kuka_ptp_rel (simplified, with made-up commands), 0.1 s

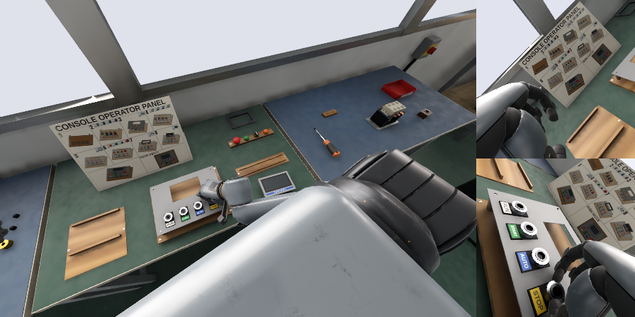R joints -3 48 -60 125 -8 -53 48, 356 -77 57, 1 0 -100, 88 48 1, 11, tips 16 27 107, 26 66 109, 6 43 70, -13 40 62. L joints 49 129 -72 138 109 -22 -9, 420 394 291, 0 0 -100, -91 42 0, 19, tips 18 -21 108, 26 -70 109, 6 -44 75, -13 -40 67. Torso joints 824. Base. Head -33 57. Camera 109 -37 715, 45 -29 -84, -54 -84 0

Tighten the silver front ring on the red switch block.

R: PTP_REL {A1 -1.35, A2 -2.45, A3 0.25, A4 -0.71, A5 -3.66, A6 -3.11, A7 3.88}
R: GRIP(0.0)
R: SET_thumb({thumb_x 0.1, thumb_y 1.4, thumb_z -0.8})
R: SET_index({index_x 0.0, index_y -1.0, index_z -0.4})
R: SET_middle({middle_x 0.0, middle_y 0.1, middle_z -1.9})
R: SET_ring({ring_x 0.0, ring_y 0.0, ring_z -1.9})
L: PTP_REL {A1 -0.08, A2 -0.09, A3 0.11, A4 -0.01, A5 -0.23, A6 -0.02, A7 0.26}
L: GRIP(19.5)
